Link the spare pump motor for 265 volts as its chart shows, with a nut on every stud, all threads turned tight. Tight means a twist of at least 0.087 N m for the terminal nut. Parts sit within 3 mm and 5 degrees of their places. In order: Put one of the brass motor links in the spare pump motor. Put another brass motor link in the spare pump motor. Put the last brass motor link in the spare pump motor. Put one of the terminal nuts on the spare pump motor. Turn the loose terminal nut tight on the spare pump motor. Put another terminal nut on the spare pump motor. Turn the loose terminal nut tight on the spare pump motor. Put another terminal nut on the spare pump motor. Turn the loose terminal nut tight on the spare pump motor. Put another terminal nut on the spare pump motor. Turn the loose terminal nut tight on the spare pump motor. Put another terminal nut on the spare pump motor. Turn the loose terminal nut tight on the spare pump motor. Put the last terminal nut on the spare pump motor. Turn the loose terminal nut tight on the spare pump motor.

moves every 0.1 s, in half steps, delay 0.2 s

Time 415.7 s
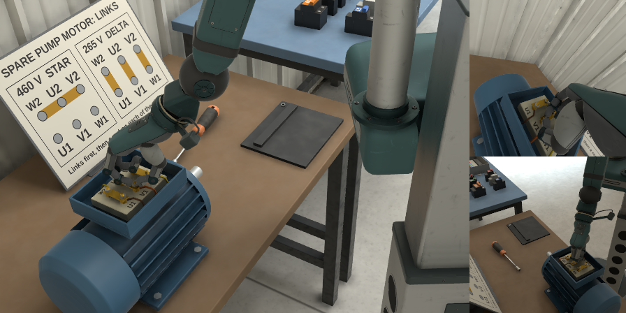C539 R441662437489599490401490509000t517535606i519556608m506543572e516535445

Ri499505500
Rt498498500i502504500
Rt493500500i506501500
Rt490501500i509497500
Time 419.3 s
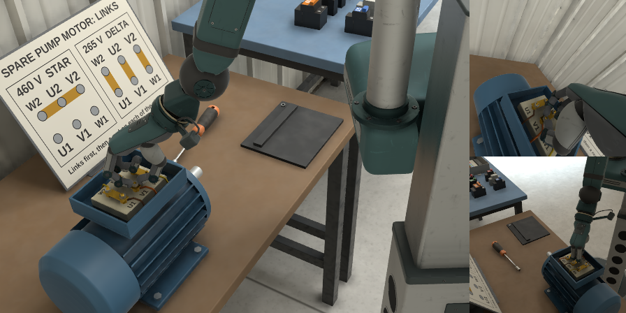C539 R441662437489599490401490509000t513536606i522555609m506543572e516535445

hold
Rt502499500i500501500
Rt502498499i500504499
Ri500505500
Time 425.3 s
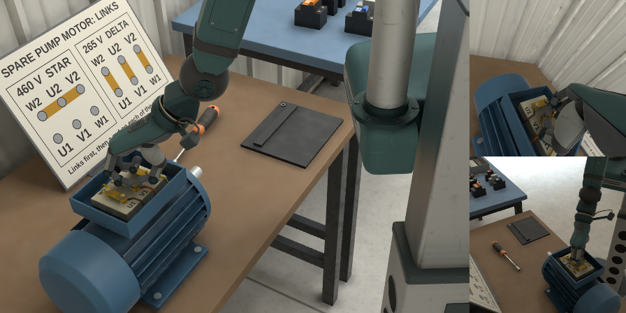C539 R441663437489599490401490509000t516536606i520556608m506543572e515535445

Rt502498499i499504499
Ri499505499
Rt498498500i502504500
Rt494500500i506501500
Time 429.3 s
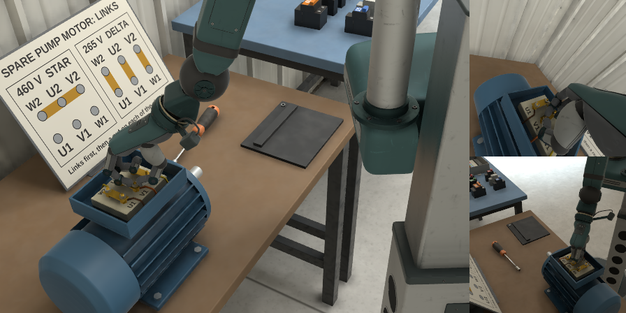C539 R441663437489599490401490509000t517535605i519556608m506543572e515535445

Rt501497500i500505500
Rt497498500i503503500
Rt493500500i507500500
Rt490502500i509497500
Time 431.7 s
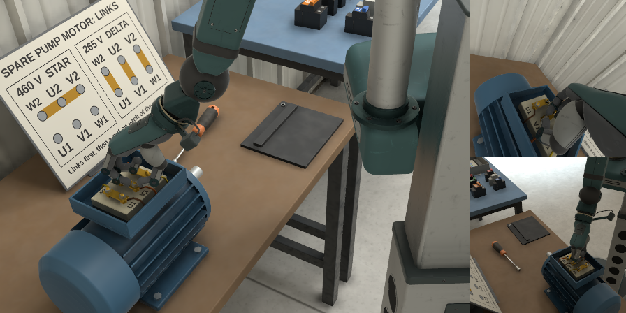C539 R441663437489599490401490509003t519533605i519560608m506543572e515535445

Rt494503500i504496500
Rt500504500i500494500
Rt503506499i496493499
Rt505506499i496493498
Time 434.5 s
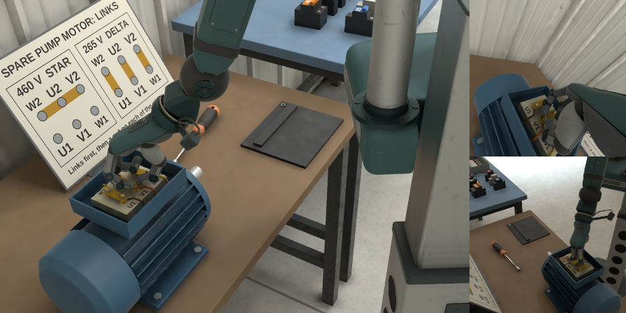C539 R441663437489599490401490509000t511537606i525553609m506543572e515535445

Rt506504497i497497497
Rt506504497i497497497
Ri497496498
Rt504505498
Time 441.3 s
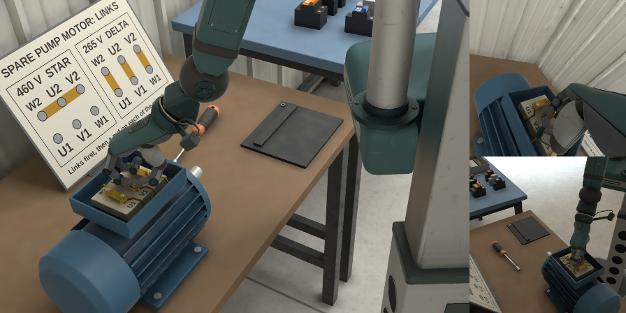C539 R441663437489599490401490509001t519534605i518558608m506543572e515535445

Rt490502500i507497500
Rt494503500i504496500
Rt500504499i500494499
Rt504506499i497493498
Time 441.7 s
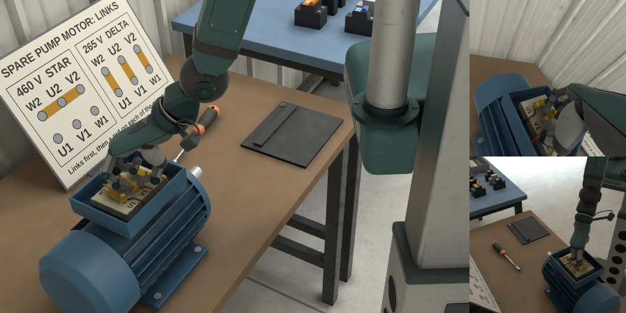C539 R441663437489599490401490509002t511534606i526559608m506543572e515535445

Rt505506499i496493498
Rt505504499
Ri497496498
Rt505504498i497497497
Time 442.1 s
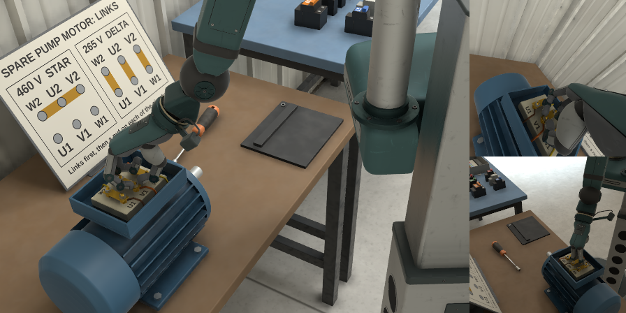C539 R441663437489599490401490509000t510537606i526553608m506543572e515535445

Rt505504498
Rt505504498
Rt506504498i498496498
hold
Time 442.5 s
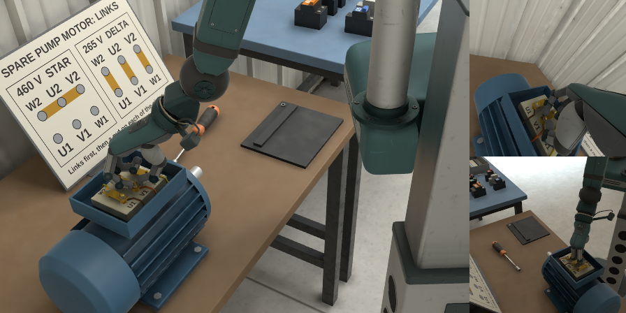C539 R441663437489599490401490509000t511536606i524554609m506543572e515535445

Ri498496498
Rt504504497i498496497
Rt501499499i500502499
Rt500498499i501505499
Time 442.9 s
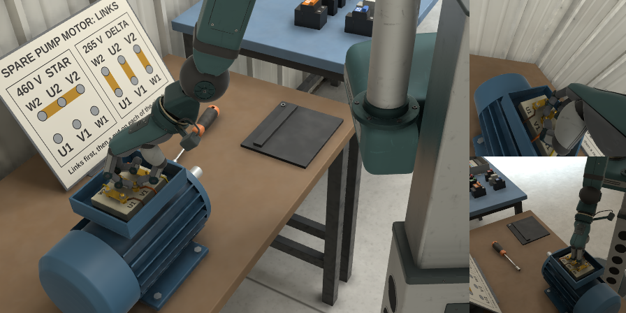C539 R441663437489599490401490509000t514536606i523555609m506543572e515535445

Rt499498499
Rt497499500i503502500
R500498500t495501500i504499500
Rt495502500i505497500
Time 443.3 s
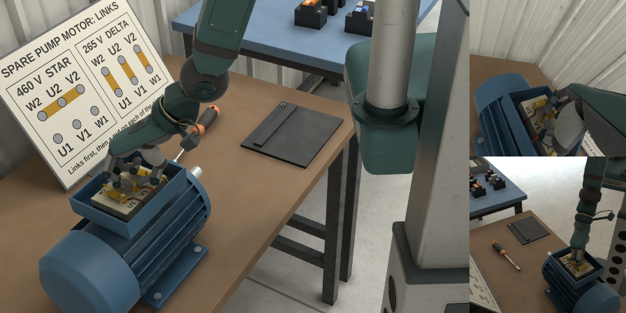C539 R441663437489599490401490509002t514534605i523559608m506543572e515535445

Rt496502500i503497500
Rt499503500i500496500
Rt503505499i497494499
Rt505506499i496493498
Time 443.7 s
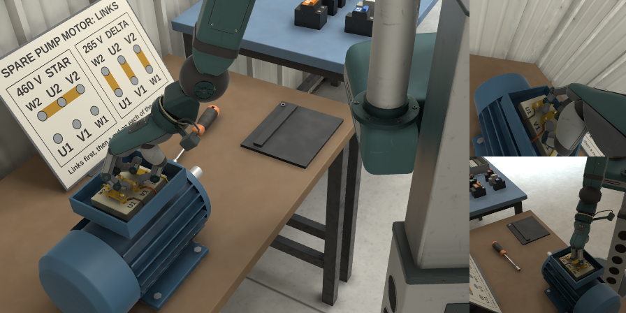C539 R441663437489599490401490509000t509535605i528557608m506543572e515535445

Rt505504499i496495498
hold
hold
Ri498497498
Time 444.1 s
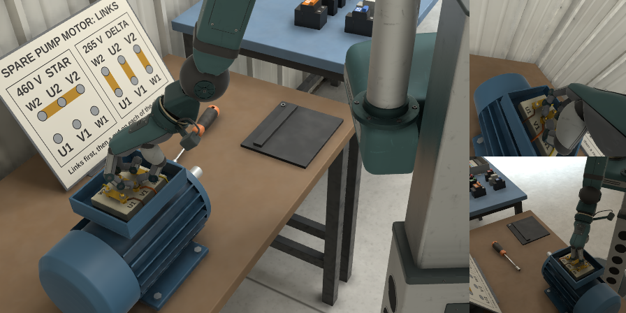C539 R441663437489599490401490509000t510537606i526553608m506543572e515535445

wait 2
Rt505504498
hold
Ri498497498
Rt501500499i500501499
Rt499499499i502503500
Rt499498499i503504499
Rt498498500i503503500
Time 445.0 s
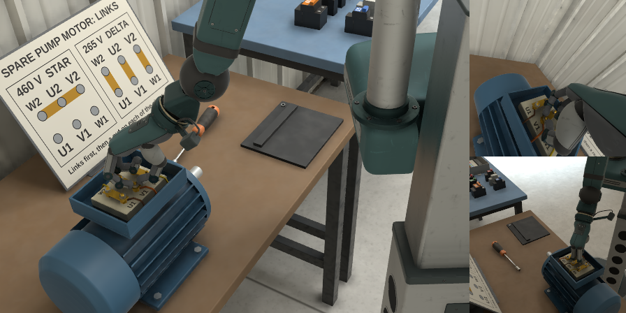C539 R441663437489599490401490509000t511536606i524554608m506543572e515535445

R502498501t498499500i502501500
Rt498500500i502499500
Rt498501500
R500500500t500502500i500498500
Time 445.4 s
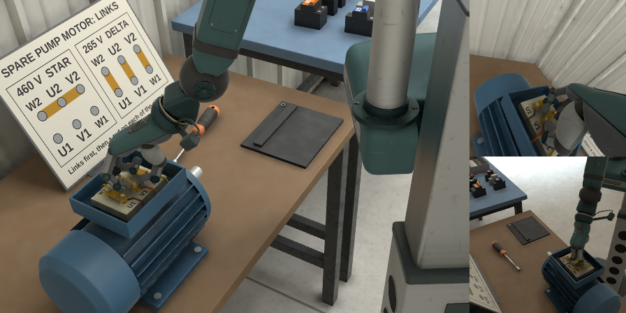C539 R441663437489599490401490509001t509534605i527558608m506543572e515535445

Rt502504499i497495499
Rt505506499i496493499
Rt506505499i496494498
hold
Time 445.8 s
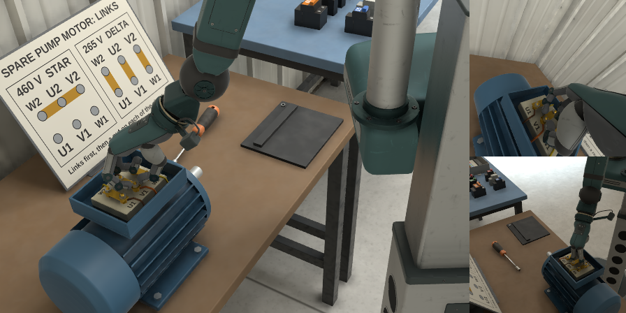C539 R441663437489599490401490509000t509537605i526554607m506543572e515535445

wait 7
Rt501500500i499500500
Rt499498500i501503500
Rt498498500i503504500
hold
hold
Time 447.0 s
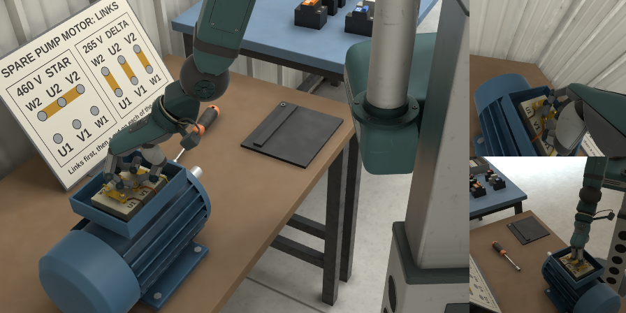C539 R441663437489599490401490509000t510536606i525554608m506543572e515535445

Rt499499500
R500498500
Rt499501499i499499499
Rt501503499i498496499
Rt504505498i496494498
Rt505506499i496493499
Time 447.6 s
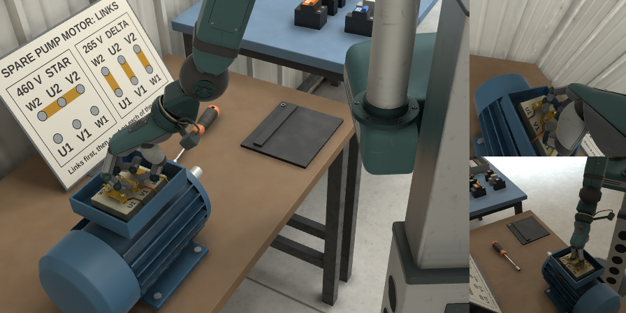C539 R441662437489599490401490509000t508536605i528557608m506543572e515535445

Rt505504500i497496499
hold
hold
hold
Rt504504498
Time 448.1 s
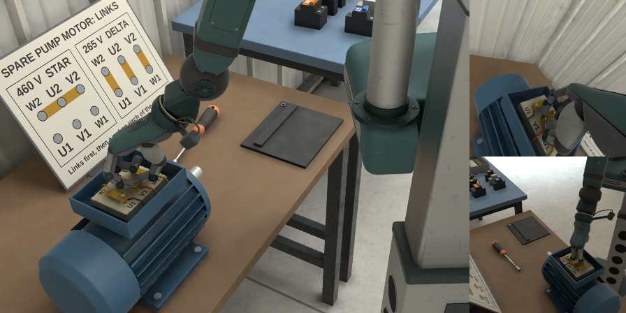C539 R441662437489599490401490509000t510537606i525553609m506543572e516535445

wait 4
Rt503503498i499497498
Rt500500499i501501499
Rt498498499i503504499
Rt499498500
Rt502497500i500505501
Rt505497500i495504501
Rt508497500i493503501
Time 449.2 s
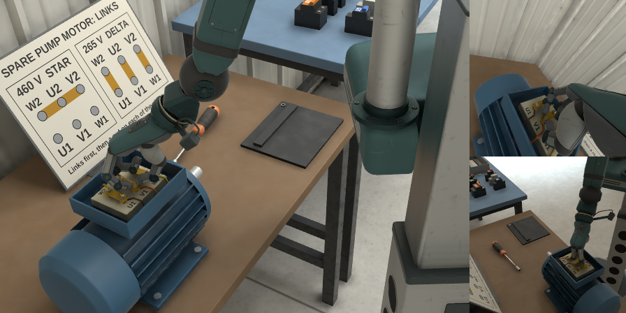C539 R441662437489599490401490509000t509536605i527557608m506543572e515535445

Rt499500500i501500500
Rt500500501i501501500m500500501
Rt502499501i498502499m500500502
Rt505498501i494503499m500500503
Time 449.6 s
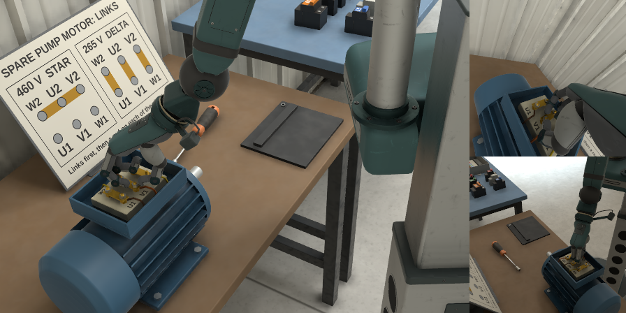C539 R441663437489599490401490509003t514533605i524560609m506543572e515535445

R502500501m500500502
R501502503498504504500
R501502503496504504500i498500500
R502502501i499500500
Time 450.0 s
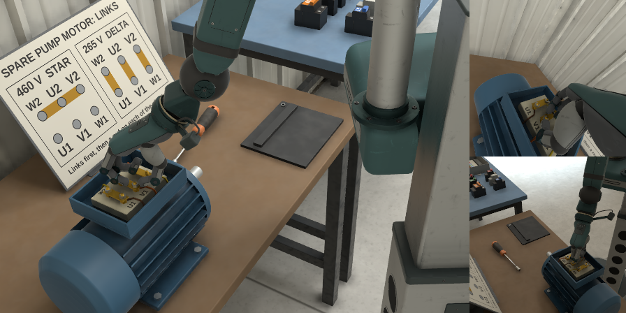C539 R441663437489599490401490510006t518532606i519562608m506543574e515535445

hold
hold
Rt500505500i501495500
hold
hold
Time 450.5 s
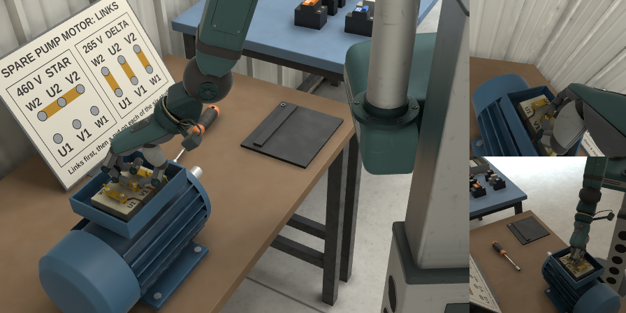C539 R441663437487598488401489511006t518532606i518562608m506543574e515535445

Rt500497500i500495500
Rt500497500i500499500
Rt500501498i500497498m500500499
Rm500500497
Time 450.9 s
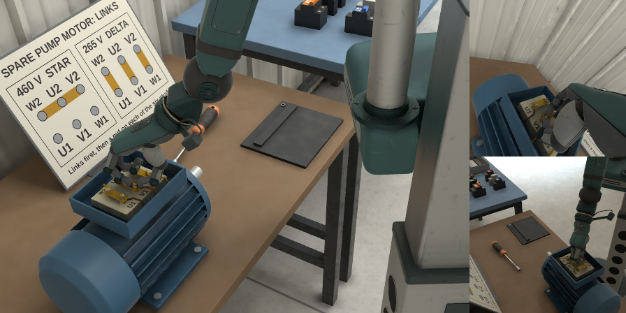C539 R441663437487598488401488511001t518534607i519557608m506543574e515535445

Rt500504499i500497499
Rt500503499m500500497
Ri501496499m500500497
Rt501505498i501495497m500500497
Ri501494497m500500497
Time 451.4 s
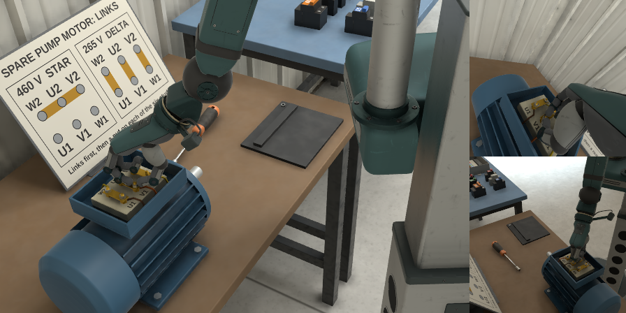C539 R441663437487598488401488511000t518535606i519557608m506543571e515535445

Rt501506498m500500497
Rt500506497i501493496
Rt501507497m500501498
Ri502492496m500501498
Rt501508496i502491495m500501498
hold
R500500500500500500500m500501498
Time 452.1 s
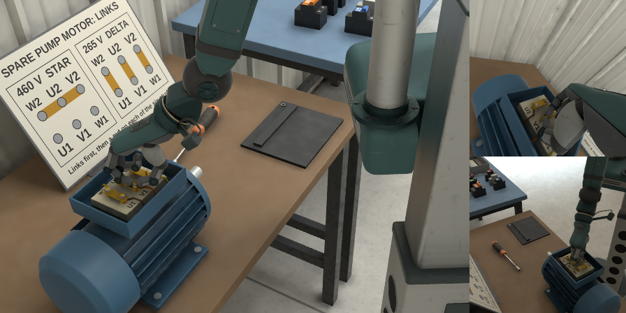C539 R441663437487598488401489511000t518535606i519557608m507544566e515535445

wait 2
Rt501506497i501494497m500500502
Rt500499499i500503499m500499503
Rt500498500i501505500m500499504
Rt497498500i503504500
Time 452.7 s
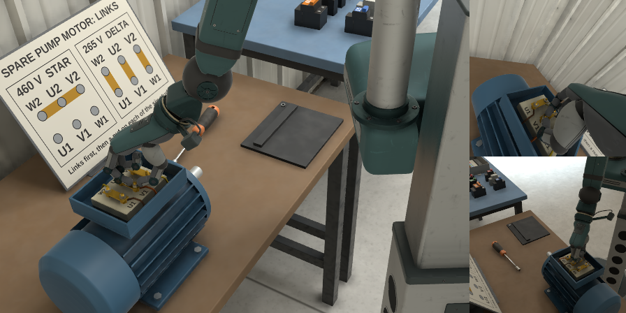C539 R441663437487598488401489512001t518535606i519557608m507545564e515535445

R500500500t493499501i506501501m500500502
Rt491501500i508497500m500500502
hold
Rt498504499i502495499m500500502
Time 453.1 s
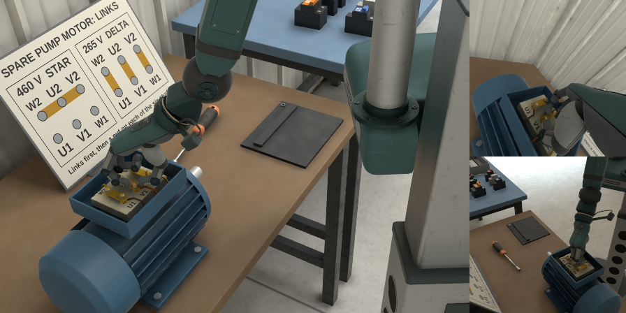C539 R441663437487599488401489511004t514534606i524560608m507544568e515535445

Rt503508498i496492497
Rt507511497i494489496
Rt508508498
Rm500500501
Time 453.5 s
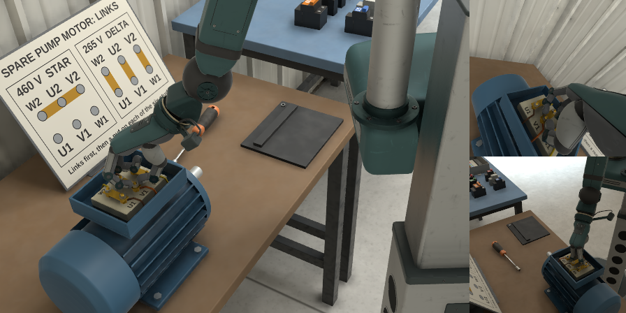C539 R441663437487599488401489511000t510538605i526554607m506544570e515535445

Rt508507496i495493495
hold
Rt508508495
Rt509509495
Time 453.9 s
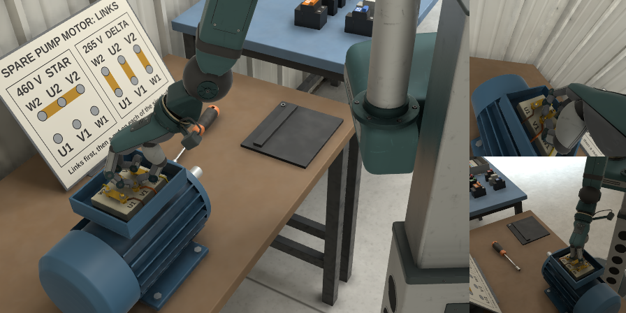C539 R441663437487598488401489511000t512537607i525554608m506544571e515535445

R502502501t509509494i497492494
Rt509510494
hold
Rt503499500i497501499
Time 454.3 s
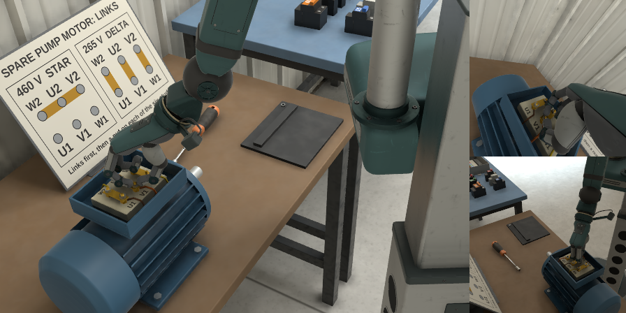C539 R441663437487598488401488511000t516536607i522556609m506544571e515535445

Rt503498499i498503499
Rt503497499i498504499
Rt499497500i500504500
Rt494498500i505502500
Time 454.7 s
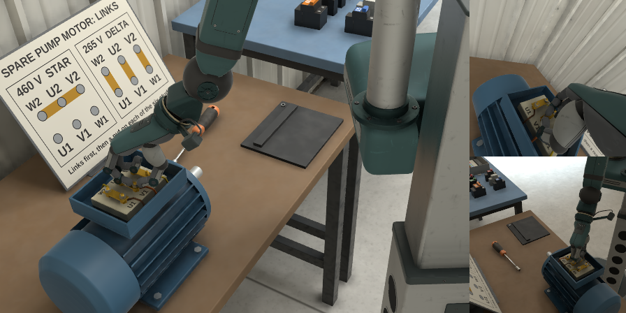C539 R442663437487599488401489511001t520535606i519558608m506544571e515535445

Rt490500501i509498500
Rt489502500i509496500
Rt494504500i505495499
Rt501507499i499492498
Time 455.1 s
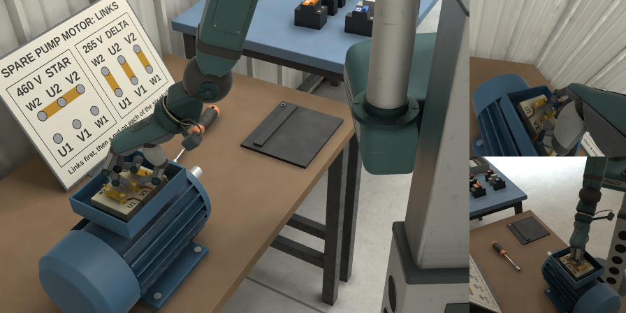C539 R442663437487598488401489511004t513533606i525560608m506544571e515535445

Rt506510497i494490496
Rt508511496i494489495
Rt507507497i495492496
hold
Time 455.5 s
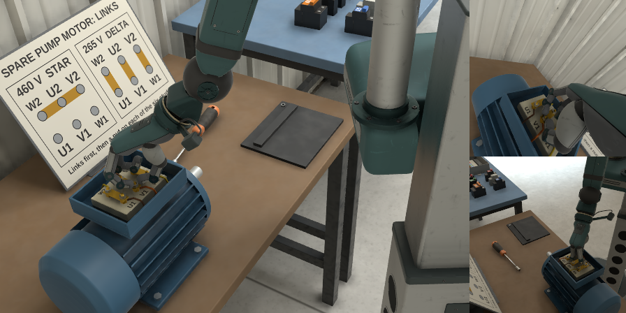C539 R441663437487598488401489511000t511538606i526554608m506544571e515535445

Rt508507495i495492494
Ri496492494
Rt508508495
Rt508509495
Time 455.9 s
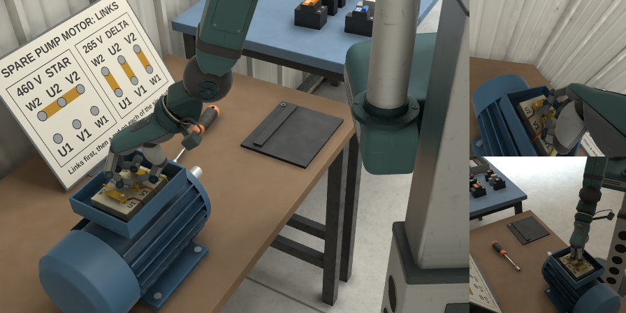C539 R441663437487598488401489512000t513537607i526554608m506544571e515535445

Ri495492494
hold
Rt505510494
Rt503506496i502493495
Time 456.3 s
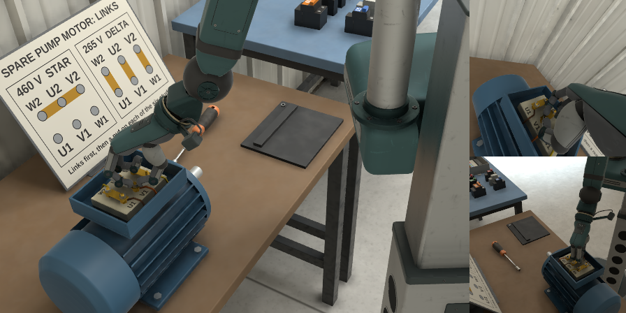C539 R442663437487598488401488511000t517536607i520557609m506544571e515535445

Rt503500498i501500498
Rt503497499i500505499
Rt502497500
Rt500497500
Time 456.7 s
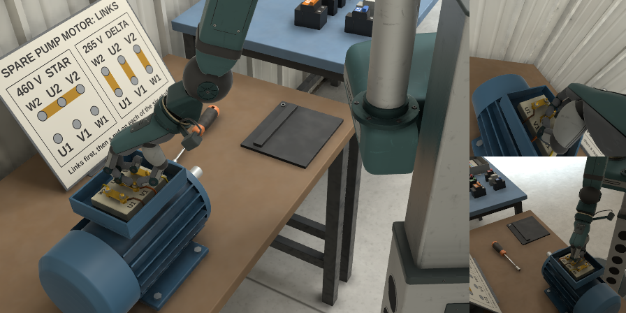C539 R441663437487599488401489511000t519535606i519557608m507544571e515535445

Rt498498500
Ri501500500
Rt501500500i500499500
Rt500500501i500501500m500500502
